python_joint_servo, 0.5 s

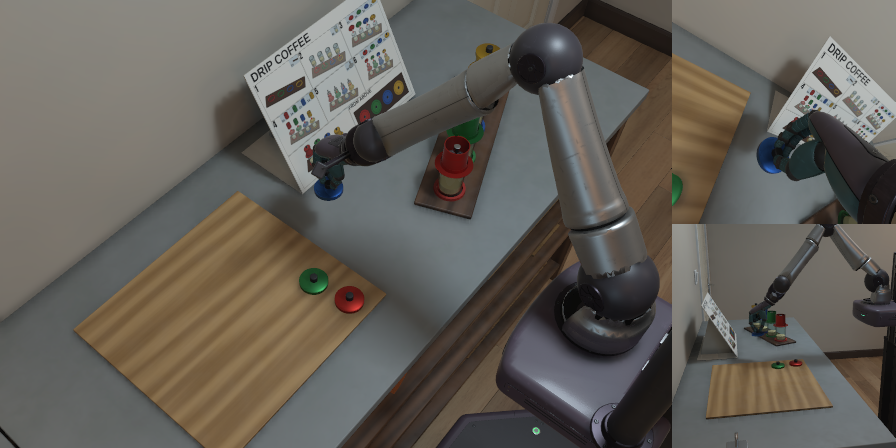R joints 18 44 25 98 -87 22 87, 636 -6 1009, 0 0 -100, 97 -24 0, 5, tips 15 35 124, 24 59 126, 6 51 124, -10 43 56, -22 42 51. Torso joints 804. Base. Camera -11 747 2180, 39 -46 -80, -76 -65 0
arm.servo_j([0.308, 0.770, 0.429, 1.712, -1.516, 0.380, 1.527])
arm.gripper.move(0.005)
arm.move_thumb(0.015, 0.035, 0.124)
arm.move_index(0.024, 0.059, 0.126)
arm.move_middle(0.006, 0.051, 0.124)
arm.move_ring(-0.010, 0.043, 0.056)
arm.move_little(-0.022, 0.042, 0.051)
torso.move(0.804)
base.move(0.000, 0.000, 0.000)

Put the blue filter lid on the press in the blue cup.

arm.servo_j([0.537, 0.704, 0.407, 1.716, -1.343, 0.390, 1.390])
arm.gripper.move(0.000)
arm.move_thumb(0.018, 0.045, 0.121)
arm.move_index(0.022, 0.049, 0.122)
arm.move_little(-0.021, 0.041, 0.052)
